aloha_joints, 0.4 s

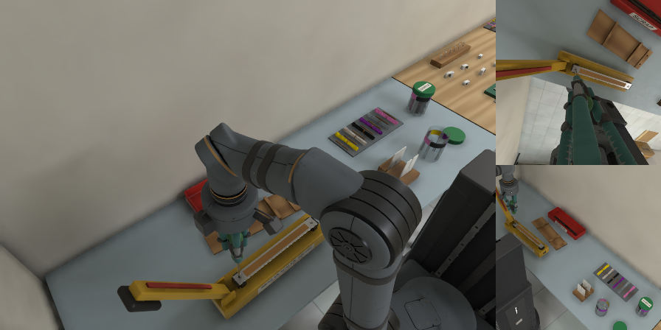R joints 24 54 2 107 -24 83 -76, 264 -338 227, 0 -1 -100, -43 -90 0, 31. Torso joints 703. Base. Camera 452 -4 924, -38 -54 -75, -80 60 -4
[0.420, 0.935, 0.042, 1.866, -0.417, 1.455, -1.330, 0.24, 0.703, 0.000, 0.000, 0.000]

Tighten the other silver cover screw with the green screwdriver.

[0.327, 1.060, 0.084, 1.818, -0.423, 1.465, -0.428, 0.15, 0.703, 0.000, 0.000, 0.000]
